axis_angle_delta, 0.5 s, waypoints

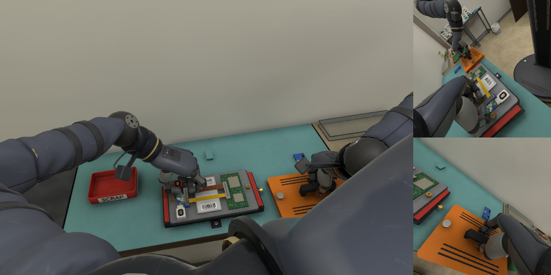R 374 -191 28, -1 2 -100, 95 -32 -2, 6, tips 15 36 124, 24 58 125, 7 58 125, -10 43 56, -22 42 51. L 485 105 38, -1 -3 -100, 38 92 -3, 8, tips 18 -31 106, 18 -63 108, 7 -43 75, -10 -40 66, -22 -39 60. Base. Camera 19 194 608, 72 -24 -65, -36 -93 -6

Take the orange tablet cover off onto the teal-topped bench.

right position: 0.0 0.0 0.1; gripper: 0.0; thumb: 0.4 2.4 -1.0; index: -0.3 -1.4 -0.6; middle: -0.1 -0.8 -0.3; ring: 0.0 0.0 0.0; little: 0.0 0.0 0.0
left position: 0.0 -0.4 -0.2; rotation: -0.24 -0.06 -0.97 1.9; gripper: 0.8; thumb: 0.0 0.0 0.0; index: 0.0 0.0 0.0; middle: 0.0 0.0 0.0; ring: 0.0 0.0 0.0; little: 0.1 0.0 0.0
base: 0.0 0.0 0.0
